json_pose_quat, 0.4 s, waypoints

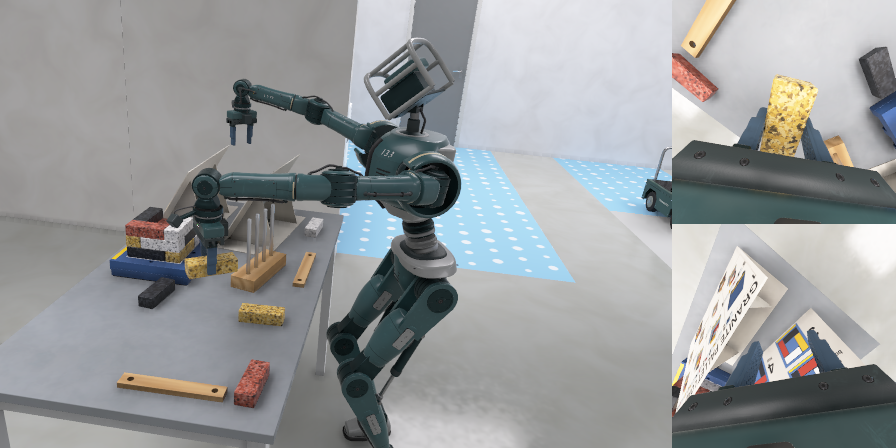R 503 -589 298, 1 -1 -100, -87 -50 -1, 63. L 633 302 201, 0 0 -100, 25 -97 0, 45. Base. Camera 635 1496 794, -24 -90 -37, -97 22 8
{"right": {"position": [0.503, -0.589, 0.298], "rotation": [0.001, 0.865, -0.502, 0.007], "gripper": 0.063}, "left": {"position": [0.633, 0.302, 0.201], "rotation": [0.001, -0.992, -0.126, 0.001], "gripper": 0.045}, "base": [0.000, 0.000, 0.000]}

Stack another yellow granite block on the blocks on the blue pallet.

{"right": {"position": [0.503, -0.589, 0.297], "rotation": [0.000, 0.865, -0.502, 0.007]}, "left": {"position": [0.633, 0.301, 0.203], "rotation": [0.002, -0.992, -0.126, 0.001], "gripper": 0.035}, "base": [0.017, -0.016, -0.195]}
